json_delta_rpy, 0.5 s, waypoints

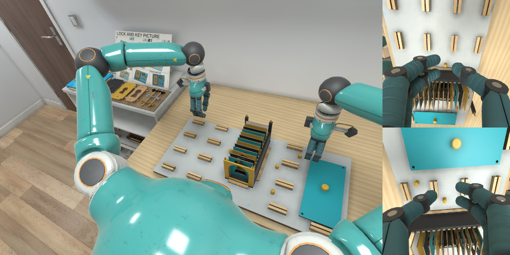R 467 -208 172, -5 0 -100, -100 0 5, 26, tips 0 -22 146, 12 21 147, -12 21 147. L 471 187 234, 0 -1 -100, 100 1 0, 16, tips 0 17 145, 12 -16 147, -12 -16 147. Base. Camera -70 -161 798, 56 43 -71, 47 -87 -16

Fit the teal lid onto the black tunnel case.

{"right": {"position": {"x": -31.9, "y": -67.2, "z": -34.2}, "rotation": {"roll": 0.0, "pitch": -0.7, "yaw": 0.0}, "thumb": {"thumb_x": 0.0, "thumb_y": -0.3, "thumb_z": 0.1}, "index": {"index_x": 0.0, "index_y": 0.2, "index_z": 0.2}, "middle": {"middle_x": 0.0, "middle_y": 0.2, "middle_z": 0.0}}, "left": {"position": {"x": -0.3, "y": -0.3, "z": 0.3}, "rotation": {"roll": 0.1, "pitch": 0.0, "yaw": 0.0}, "grip": 0.12, "thumb": {"thumb_x": 0.0, "thumb_y": 0.3, "thumb_z": 0.1}, "index": {"index_x": 0.0, "index_y": -0.5, "index_z": 0.2}, "middle": {"middle_x": 0.0, "middle_y": -0.6, "middle_z": 0.0}}, "base": {"forward": -0.1, "left": -0.1, "turn_left": 0.0}}
